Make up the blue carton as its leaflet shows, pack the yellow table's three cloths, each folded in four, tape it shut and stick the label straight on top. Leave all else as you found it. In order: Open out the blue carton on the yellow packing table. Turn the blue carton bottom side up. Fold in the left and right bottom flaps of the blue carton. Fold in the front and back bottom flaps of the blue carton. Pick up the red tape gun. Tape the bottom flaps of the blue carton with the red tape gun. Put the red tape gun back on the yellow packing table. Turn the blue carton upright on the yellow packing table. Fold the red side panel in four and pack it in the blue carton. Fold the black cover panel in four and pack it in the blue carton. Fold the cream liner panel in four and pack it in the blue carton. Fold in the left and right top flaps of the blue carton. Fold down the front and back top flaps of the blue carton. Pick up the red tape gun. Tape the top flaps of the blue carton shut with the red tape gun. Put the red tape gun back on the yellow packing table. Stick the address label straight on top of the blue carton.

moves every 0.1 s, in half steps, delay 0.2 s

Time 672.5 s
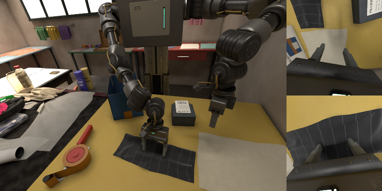C533 R501639342491597477407500537084e466558410 L564602348500600501560499580060e613508372

R500508497
R500508497
R500508497
R498506499
R500508500
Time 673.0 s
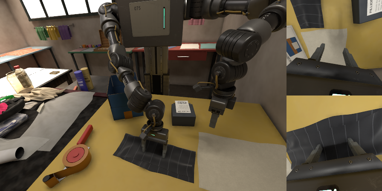C533 R500641341491597477407500538084e468557410 L564602348500600501560499580060e613508372

hold
R500506500
hold
hold
hold
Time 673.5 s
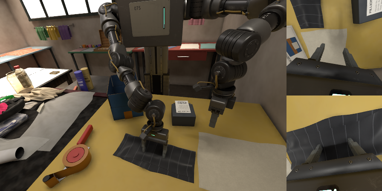C533 R500641341491597477407500538084e468556410 L564602348500600501560499580060e613508372

R499506502500500500490
R499506502500500500490
R500506500500500500490
hold
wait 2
R499506502501500498492
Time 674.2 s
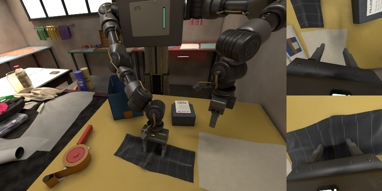C533 R500641341491597477407500538074e468556410 L564602348500600501560499580060e613508372

hold
R497508500
hold
R499506502500500500492
hold
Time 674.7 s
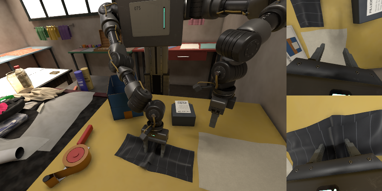C533 R500641341491597477407500537066e468556410 L564602348500600501560499580060e613508372

hold
R499508502 L500500500
R499508502500500500493
hold
R499506502
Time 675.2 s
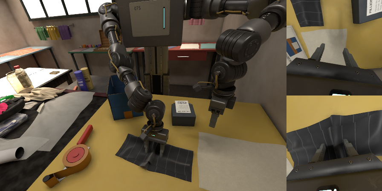C533 R500641341491597477407500537052e468556410 L564602348500600501560499580060e613508372

hold
R499508502500500500491
hold
R499506502501500498503
hold
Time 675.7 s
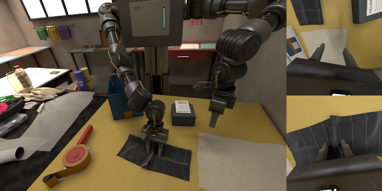C533 R501641341491597477407500537043e468556410 L564602348500600501560499580060e613508372

R497508500500502500490
R497508500500502500490
R498506503500500500490
hold
hold
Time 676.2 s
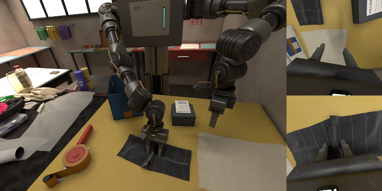C533 R500641341491597477407500538036e468556410 L564602348500600501560499580060e613508372

R499508502
R499508502500500500492
hold
R499506502
hold
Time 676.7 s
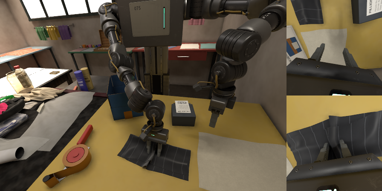C533 R500641341491597477407500538029e468556410 L564602348500600501560499580060e613508372

R499508502
hold
R499506502501500498492
hold
hold
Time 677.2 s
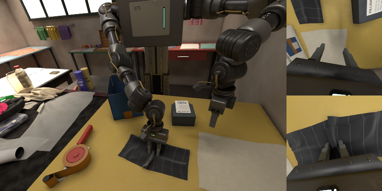C533 R500641341491597477407501538021e468556410 L564602348500600501560499580060e613508372

R499508502
R499508502500500500492
R499506502
hold
hold
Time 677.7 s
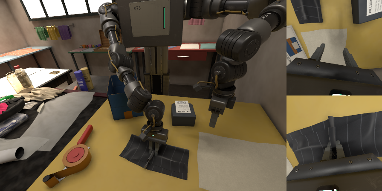C533 R500641341491597477408500538014e468557410 L564602348500600501560499580060e613508372

R500508500500500500494
hold
R502506501
hold
hold
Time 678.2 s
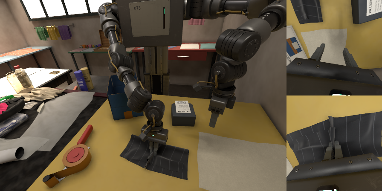C533 R500641341491597477408500538006e468556410 L564602348500600501560499580060e613508372

hold
hold
hold
hold
hold
hold
hold
hold
hold
R502508501
hold
hold
R502506501
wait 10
R500508500
hold
R500506503
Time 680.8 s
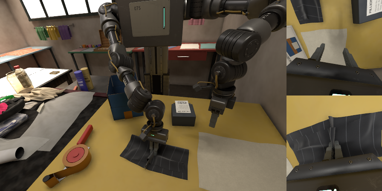C533 R500641341491597477408500538006e468556410 L564602348500600501560499580060e613508372

hold
R500506500500500500495
hold
R502508501
hold
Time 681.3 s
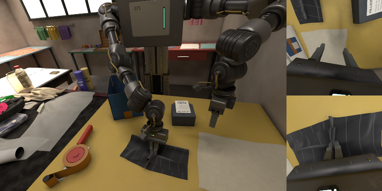C533 R500641341491597477408500538003e468556410 L564602348500600501560499580060e613508372

R500506503
hold
hold
hold
R502492501
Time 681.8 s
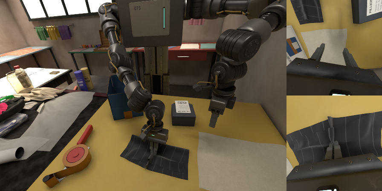C533 R500641341491597477408500538003e468557410 L564602348500600501560499580060e613508372

R500484503503498500500
R500476503504498498500
R500472503
R500470503503500500500
R500470503504500501500
